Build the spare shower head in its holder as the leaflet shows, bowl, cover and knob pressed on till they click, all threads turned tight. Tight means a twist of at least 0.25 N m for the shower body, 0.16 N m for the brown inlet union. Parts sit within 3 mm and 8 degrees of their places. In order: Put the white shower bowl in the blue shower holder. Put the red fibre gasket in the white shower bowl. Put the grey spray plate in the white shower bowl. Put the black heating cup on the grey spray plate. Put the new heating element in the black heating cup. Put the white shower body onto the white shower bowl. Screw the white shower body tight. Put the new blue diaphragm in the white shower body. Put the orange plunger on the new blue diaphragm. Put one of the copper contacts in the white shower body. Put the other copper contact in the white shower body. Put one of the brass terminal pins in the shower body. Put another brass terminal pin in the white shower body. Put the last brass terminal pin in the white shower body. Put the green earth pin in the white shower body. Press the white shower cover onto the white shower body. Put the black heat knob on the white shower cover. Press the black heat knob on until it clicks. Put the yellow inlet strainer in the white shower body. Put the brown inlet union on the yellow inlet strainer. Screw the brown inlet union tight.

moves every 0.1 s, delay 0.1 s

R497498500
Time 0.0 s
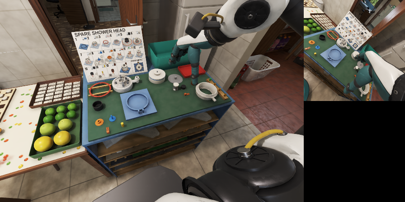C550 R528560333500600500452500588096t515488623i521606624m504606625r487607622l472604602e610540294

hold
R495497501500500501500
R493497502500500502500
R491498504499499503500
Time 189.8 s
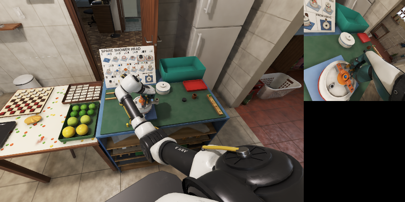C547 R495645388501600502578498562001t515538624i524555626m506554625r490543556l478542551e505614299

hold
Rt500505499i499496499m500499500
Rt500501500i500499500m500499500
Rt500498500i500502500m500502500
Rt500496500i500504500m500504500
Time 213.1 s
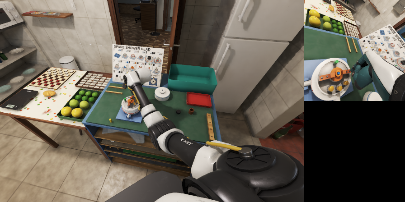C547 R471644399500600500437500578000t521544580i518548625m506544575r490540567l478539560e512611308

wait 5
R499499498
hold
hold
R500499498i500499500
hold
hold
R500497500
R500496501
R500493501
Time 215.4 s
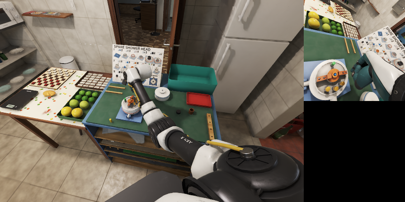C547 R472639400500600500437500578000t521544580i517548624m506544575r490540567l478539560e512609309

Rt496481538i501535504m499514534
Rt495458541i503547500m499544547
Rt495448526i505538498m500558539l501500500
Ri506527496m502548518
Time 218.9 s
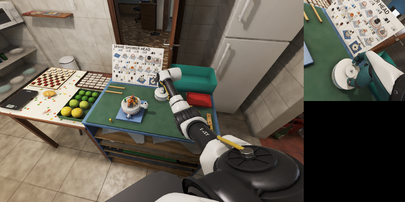C547 R521655421500600500467500595052t515513624i524581625m506581625r490540566l479539560e537605319

R499504498
hold
hold
Rt500502500i500497500m500498500
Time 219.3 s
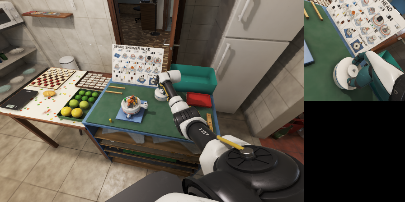C547 R521658421500600500467500594052t515513624i524581625m506581625r490540566l479539560e536605319

Rt500505500i500495500m500495500
R500498499
Rt500505500i500495500m500495500
Rt500504500i500495500m500495500
Rt500504500i500495500m500495500
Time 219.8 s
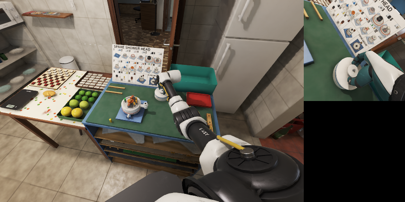C547 R521658421500600500467500595043t515518624i524576625m506576625r490540566l479539560e536605319

Rt500504500i499500500m500498500
Ri499499500
Rt500508499i499497499m500497499r500500498l500500498
Rt501511498i499494499m500495498r500500497l501500497
hold
R500489498t501512498i500493499m500493499r500500497l501501497
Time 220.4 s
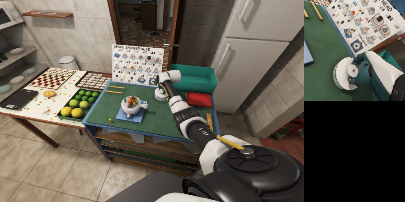C547 R521658421500600500467500595038t515520625i524573625m506573625r490540564l479539558e536605319

R499477498r500500497
R496465496m500494499l501500498
R491457492r500500497l500500498
R483454487
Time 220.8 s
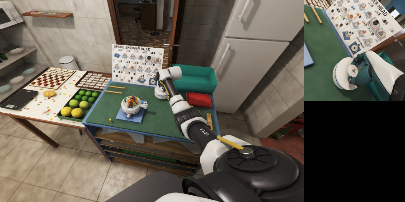C548 R521652421500600501467500595037t515520625i524572625m506573626r490540561l479540555e537605318

R476457483r500501497l500500498
R469462479
R465467476r500501498l500501498
R461473474
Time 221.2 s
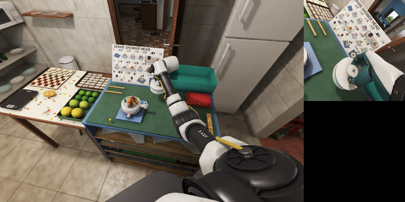C547 R511632415500600501468499595037t515520625i524572625m506573626r490541558l479540553e534607317

R459479473
R457484471i499494499r500501499l500501499
R457487470
R457492470
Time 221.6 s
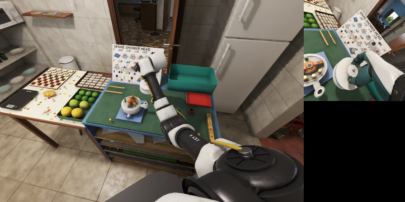C547 R494624403500600501468499595037t515520625i524572625m506573626r490541557l478541552e522610312

R456496470r499502499
R459502472
R464506475
R473511481
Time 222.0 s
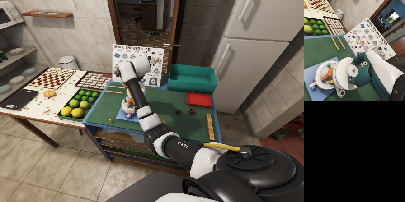C547 R476623392500600501468499595037t515520625i524572625m506573626r490543556l478542551e506612303

R486515490
R495512496
R499504498
hold
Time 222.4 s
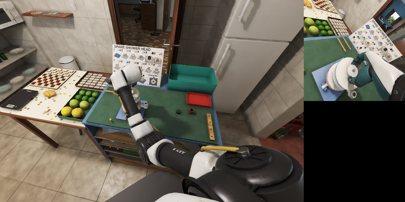C547 R469628387500600500467500595037t515520625i524572625m506573626r490543556l478542551e502614297

hold
R499498498
R498500498501500499500
R498503498
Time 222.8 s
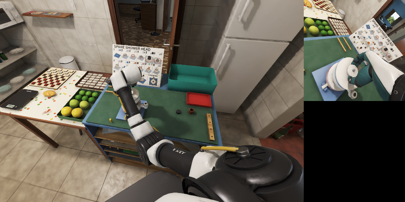C547 R468629387500600500467500595037t515520625i524572625m506573626r490543556l478542551e501614296

R499504499501500499500
R500503499
R500503499
R500504498
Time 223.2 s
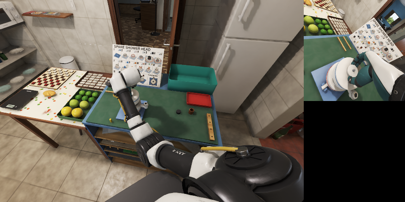C547 R468631387502600502467499595037t515520625i524572625m506573626r490543556l478542551e501615295

R500504498
R499503499
R499503499
R500504498
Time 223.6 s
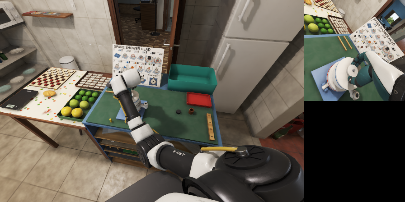C547 R468634387502600502467499595037t515520625i524572625m506573626r490543556l478542551e502615295

R500504498
R500503499
R499503499
R499504499
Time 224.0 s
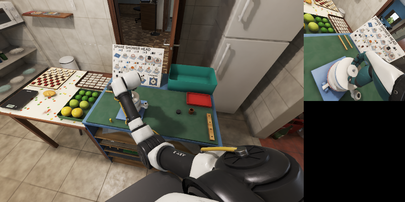C547 R468636387502600502467499595037t515520625i524572625m506573626r490543556l478542551e502616294

R499504498
R500503498
R500503498
R500503499
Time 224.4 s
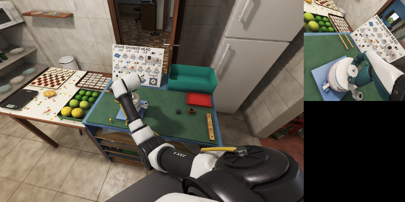C547 R468638387502600502467499595037t515520625i524572625m506573626r490543556l478542551e503617293

R500498499
hold
hold
hold
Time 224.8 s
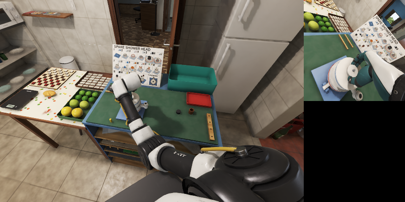C547 R468638387502600502467499595037t515520625i524572625m506573626r490543556l478542551e503617294

hold
R499498498
hold
R499500498
R500503498
R500506499
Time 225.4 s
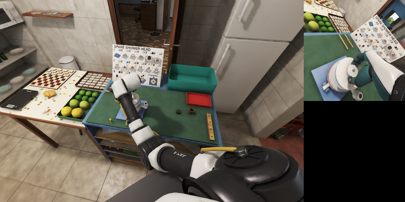C547 R468638387502600502467499595037t515520625i524572625m506573626r490543556l478542551e503617293

R500509499
R500512499
R500514499
R500515499
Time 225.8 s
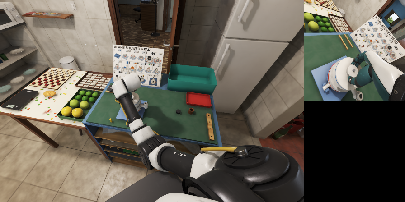C547 R468639388501600502467498595037t515520624i524572625m506572625r490543556l478542551e503617295

R500517498
hold
R500518498
R500519498
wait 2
R499503500
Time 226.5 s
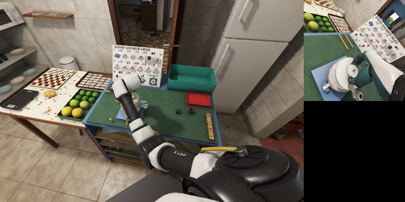C547 R468639388501600502468499595037t515520624i524572625m506573625r490543556l478542551e503617296

R500506499
R500504498
R500501497
R500499498
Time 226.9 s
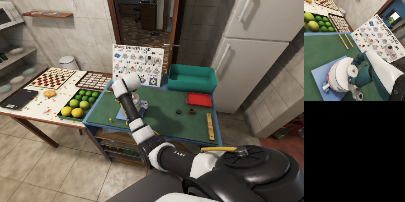C547 R468639387501600501467499595037t515520624i524572625m506572625r490543556l478542551e503617294

R500498498
hold
hold
R499496498
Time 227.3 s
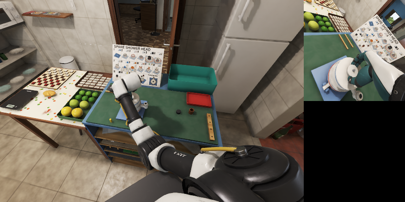C547 R468639387502600502467499595037t515520624i524572625m506573626r490543556l478542551e503617293

R499494498
hold
hold
R500497498
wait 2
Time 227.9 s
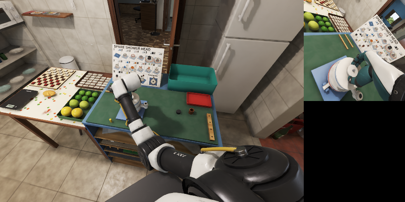C548 R468638386502600502467499595037t515520625i524573625m506573626r490543556l478542551e503617293

hold
Rt500510498i499494499
Rt500504499i500498499m500498499
Rt500499500i500501500m500501500
Rt500497500i500503500m500503500
R499498498t500495500i500505500m500505500
Rt500493500i500508500m500507500r500498504l500499503
Rt500495500i500505500m500505500r500499503
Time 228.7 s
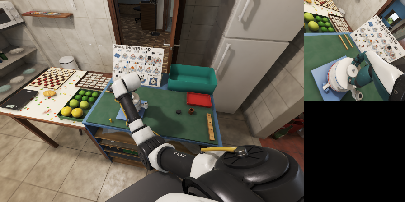C547 R468638386501600502467499595042t515518625i524575626m506575626r490543556l478542551e503617293

R500499499i499502500r500498507l501498506
R500498499r500500504
R501487499r500500504l500500503
R503475499r500500502l500500502
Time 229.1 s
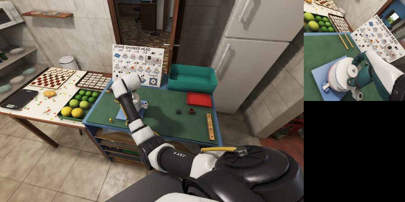C547 R468638387502600502467499595053t515513625i524581625m506581626r490541562l478539556e503617293

R517472498r500500502
R535479496m500499499l501499502
R548488495r500500502l501500501
R553493495r500499501l501500501
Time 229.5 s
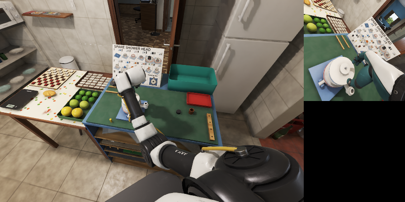C547 R474630386501600502467499595053t515513624i524580625m506581626r490541564l478539558e507617296

R554498495499500500500
R552501495r500499501
R553504495
R552506495
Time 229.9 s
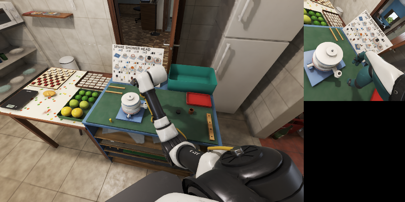C547 R499628385501600502467499595053t515513624i524580625m506580625r490541565l479539559e528623298

R551509496499500501500
R551512495
R549516495
R547521495
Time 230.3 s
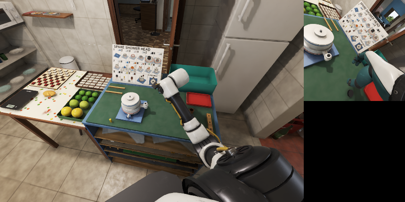C547 R521633383501600501467500595053t515513624i523580625m506580625r490540566l479539559e560621296

R544527496500500501500
R539532497
R530537497
R520540498500500500500
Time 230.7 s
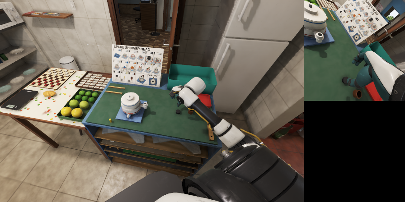C547 R538643382500600500467500594053t515513624i523580625m506580625r490540566l479539559e587610289

R510535499
R503526499
R500515499
hold
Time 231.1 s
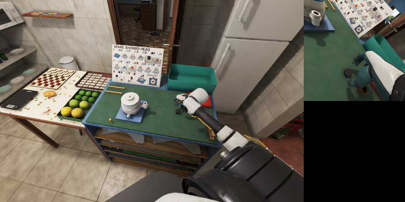C547 R546660381499600500467500594053t515513624i523580625m506580625r490540566l479539559e587612284

hold
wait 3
R499499500
hold
hold
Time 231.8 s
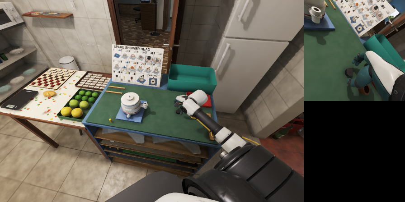C547 R546661381500600500467500594053t515513624i523580625m506580625r490540566l479539559e586613284

R499502500t500504500i500497500m500497500
R499506500t500505500i500495500m500495500
R499510500t500505500i500495500
R499511500t500505500i500495500m500496500
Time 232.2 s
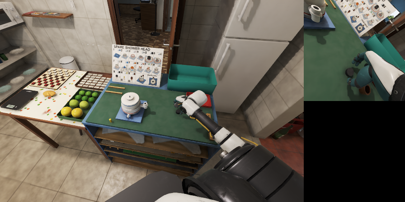C547 R546663381500600500467500594048t515515625i523578625m506578625r490540566l479539559e585614284

R499509500t500502500i500499500m500499500
R500506500t500507499i500497500m500497500r500500498l500500499
Rt500501500m500499500r501500500l500499500
Rt500506499i500496499m500497499r500500499l500500499
